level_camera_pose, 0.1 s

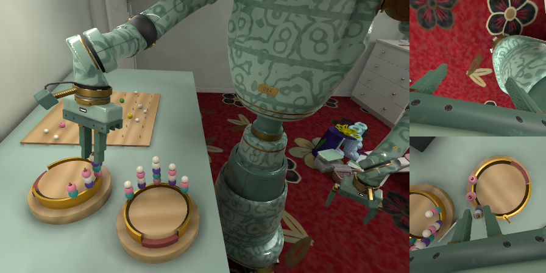R -216 340 387, -10 97 -23, -92 0 40, 24. L 541 627 505, 1 100 0, -85 1 53, 110. Base. Camera 1282, 5 57 82, 100 -8 0
R446585347490597477408500540024 L635657376501600500415501553110 B500500500

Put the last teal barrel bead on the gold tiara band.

R446583347
